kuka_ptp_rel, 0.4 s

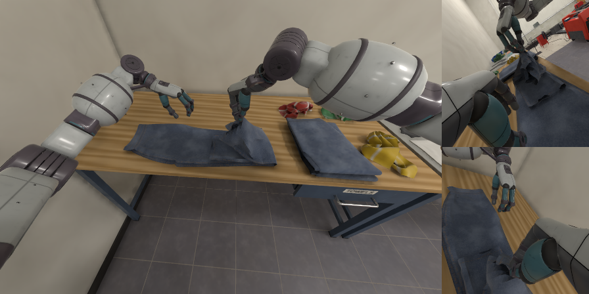R joints 114 41 -73 113 70 -71 32, 718 -19 1012, 0 0 -100, 77 64 0, 0, tips 19 52 153, 26 64 154, 3 61 155. L joints 91 40 -39 72 107 -88 -65, 825 244 944, 1 -27 -96, -2 96 -27, 45, tips 22 -25 153, 29 -90 154, 6 -91 154. Torso joints 373. Base. Head 5 45. Camera 237 7 1325, 70 6 -71, 9 -100 0

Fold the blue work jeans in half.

R: PTP_REL {A1 -0.14, A2 0.15, A3 0.08, A4 -0.06, A5 0.32, A6 0.17, A7 -0.43}
L: PTP_REL {A1 0.78, A2 -0.77, A3 -0.26, A4 -1.84, A5 -0.09, A6 -1.41, A7 -1.29}
L: GRIP(45.6)
